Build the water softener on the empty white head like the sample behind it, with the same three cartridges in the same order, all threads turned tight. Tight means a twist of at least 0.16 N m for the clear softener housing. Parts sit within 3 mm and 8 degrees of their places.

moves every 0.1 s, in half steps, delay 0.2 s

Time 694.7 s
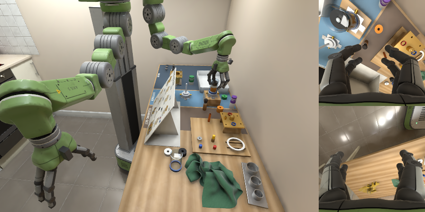C536 R431604313500600500542500591126t518426647i518574647m482574647r482426647e439561387 L583617463499600500551500414052t518536647i518468647m482468647r482532647e530573517

L533534496498462499500t500489499i500509498m500509498r500490498
L530542497499462497500t500502501i500488502m500488502r500511502
L525550499501462498500i500492502m500492502r500508501
L520556501501462498500
L514562503498460499500
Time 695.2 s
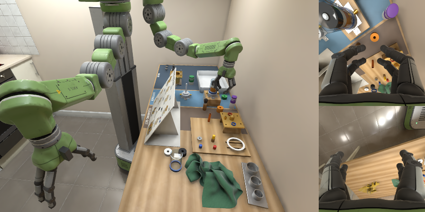C536 R431604313500600500542500591126t518426647i518574647m482574647r482426647e439561387 L593626461499600500577501436036t518528646i518476645m482476645r482524645e537575514

L510566503498462499500
L504568504499462497500
L501568507499464497500
L499552506499472497500
L500534504498482499500
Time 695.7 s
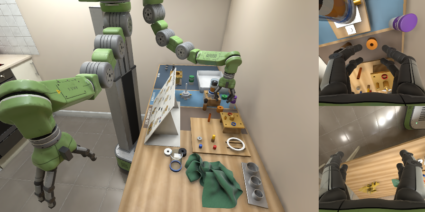C536 R431604313500600500542500591126t518426647i518574647m482574647r482426647e439561387 L596643461499600501594501466045t518531646i518470647m482470647r482531646e539580513

L498516504498492499500
hold
hold
hold
hold
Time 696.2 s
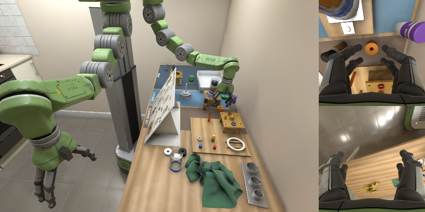C536 R431604313500600500542500591126t518426647i518574647m482574647r482426647e439561387 L596650462500600500597500477045t518531646i518470647m482470647r482531646e538583514

hold
L498498504
L497498505
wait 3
L498510504t500498500i500503500m500503500r500498500
L499526502t500496500i500505500m500505500r500495500
L499540502t500496500i500505500m500505500
